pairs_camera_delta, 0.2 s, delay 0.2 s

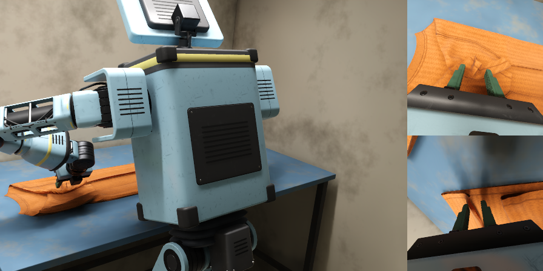R -143 114 1784, -46 76 47, 48 65 -58, 26. L -485 167 1442, -50 50 70, 77 -11 62, 44. Base. Camera 1437, 8 -96 -27

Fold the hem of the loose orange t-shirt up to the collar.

R: position x=+12 y=-20 z=-21 rotation rx=-7.5 ry=-0.7 rz=-6.7 | L: position x=+5 y=-13 z=-9 rotation rx=-4.9 ry=+0.7 rz=-3.9 | base forward=+0 left=+0 turn_left=+0.0
